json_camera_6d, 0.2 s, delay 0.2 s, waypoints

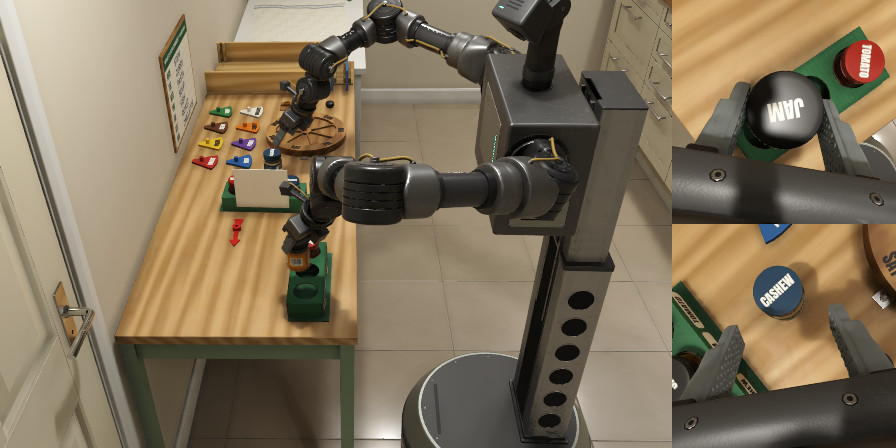R -152 -258 2049, -43 54 72, 52 -51 69, 68. L -89 41 1587, -34 47 81, 73 -41 55, 53. Base. Camera 1141, -1 -81 -59
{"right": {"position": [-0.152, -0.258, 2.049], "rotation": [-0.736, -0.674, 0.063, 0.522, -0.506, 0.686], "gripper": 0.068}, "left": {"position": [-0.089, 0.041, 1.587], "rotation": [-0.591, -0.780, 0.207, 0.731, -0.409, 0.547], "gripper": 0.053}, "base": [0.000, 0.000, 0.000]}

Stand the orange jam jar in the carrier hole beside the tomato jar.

{"right": {"position": [-0.171, -0.234, 2.076], "rotation": [-0.741, -0.669, 0.049, 0.508, -0.512, 0.693], "gripper": 0.085}, "left": {"position": [-0.078, 0.026, 1.621], "rotation": [-0.591, -0.780, 0.206, 0.731, -0.409, 0.547], "gripper": 0.043}, "base": [0.000, 0.000, -0.001]}
